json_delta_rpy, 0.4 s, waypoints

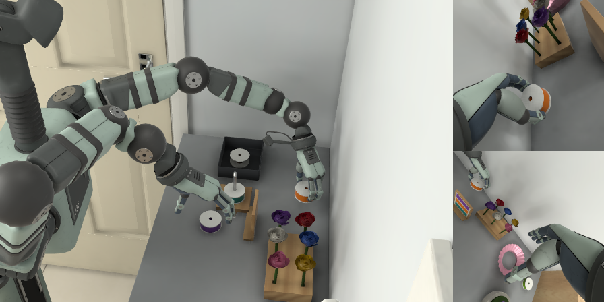R 411 -103 306, 0 0 -100, 100 0 0, 81, tips 13 -10 103, 18 89 104, 3 90 105, -11 90 102. L 656 208 73, 1 0 -100, -48 88 0, 48, tips 12 -9 104, 20 -70 105, 5 -70 105, -8 -34 50. Base. Camera 483 -871 1112, -3 76 -65, 100 4 1

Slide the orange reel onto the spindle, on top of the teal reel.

{"right": {"position": {"x": -0.4, "y": -0.1, "z": 0.1}}, "left": {"position": {"x": -40.4, "y": 4.5, "z": 72.0}, "rotation": {"roll": 0.0, "pitch": 0.1, "yaw": 0.0}, "grip": 0.41, "thumb": {"thumb_x": 0.0, "thumb_y": -8.0, "thumb_z": 0.0}, "index": {"index_x": -0.4, "index_y": 5.9, "index_z": 0.0}, "middle": {"middle_x": 0.0, "middle_y": 5.0, "middle_z": 0.0}, "ring": {"ring_x": 0.0, "ring_y": -1.0, "ring_z": -2.0}}, "base": {"forward": -0.1, "left": 0.0, "turn_left": 0.0}}
